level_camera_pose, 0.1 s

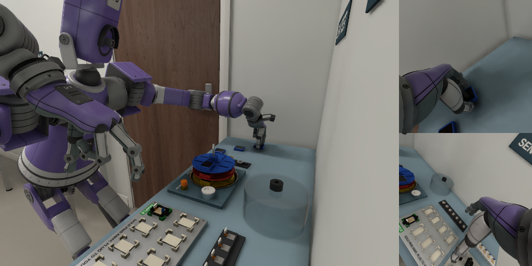R -159 159 307, 0 100 0, 99 0 -15, 96, tips 15 -12 123, 24 105 124, 6 106 125, -10 40 67. L 276 369 930, 0 100 0, -49 0 -87, 33, tips 15 -21 124, 24 -69 125, 6 -70 125, -10 -40 63. Base. Camera 1193, -1 31 95, 100 2 0
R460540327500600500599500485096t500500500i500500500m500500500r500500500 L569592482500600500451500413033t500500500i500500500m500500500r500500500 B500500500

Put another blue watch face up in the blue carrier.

Ri499500500 L565584478500600500443500418018t501486497i499509498m500508498r500500497
